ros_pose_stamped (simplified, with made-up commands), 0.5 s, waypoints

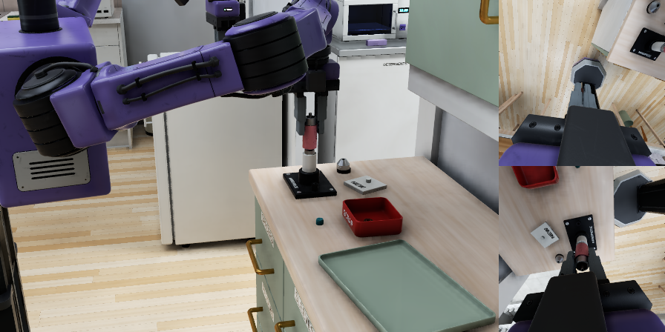R 508 -71 123, 0 0 -100, -99 14 0, 26. L 403 157 217, 0 0 -100, 0 -100 0, 5. Base. Camera 90 -1077 467, 26 89 -36, 96 -29 -2
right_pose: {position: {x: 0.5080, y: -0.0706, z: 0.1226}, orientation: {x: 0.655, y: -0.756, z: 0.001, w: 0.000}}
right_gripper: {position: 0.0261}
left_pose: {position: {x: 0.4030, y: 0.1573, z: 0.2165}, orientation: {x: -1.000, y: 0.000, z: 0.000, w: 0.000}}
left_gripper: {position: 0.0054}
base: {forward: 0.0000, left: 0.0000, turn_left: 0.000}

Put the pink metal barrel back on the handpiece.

right_pose: {position: {x: 0.5080, y: -0.0709, z: 0.1117}, orientation: {x: 0.655, y: -0.756, z: 0.001, w: 0.000}}
right_gripper: {position: 0.0004}
left_pose: {position: {x: 0.4029, y: 0.1572, z: 0.2166}, orientation: {x: -1.000, y: 0.000, z: 0.000, w: 0.001}}
left_gripper: {position: 0.0000}
base: {forward: 0.0001, left: 0.0000, turn_left: 0.000}
